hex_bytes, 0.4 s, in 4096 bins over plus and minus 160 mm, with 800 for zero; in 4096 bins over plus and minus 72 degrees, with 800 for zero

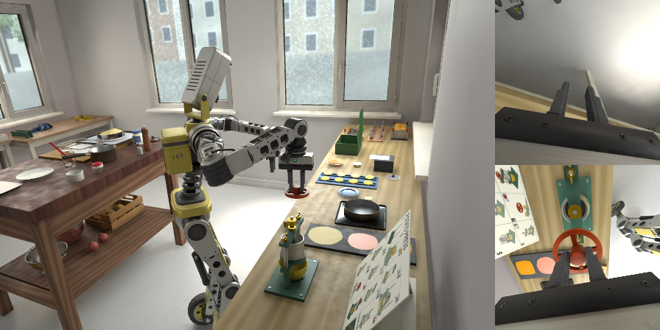R 138 480 1054, 0 100 0, -96 0 29, 27. L 98 680 1759, 0 100 0, 26 0 97, 28. Base. Camera 807, -2 35 94, 100 6 0

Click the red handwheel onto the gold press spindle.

7EF7FA801800800800FFB8148097FF800800800BF45B981876C
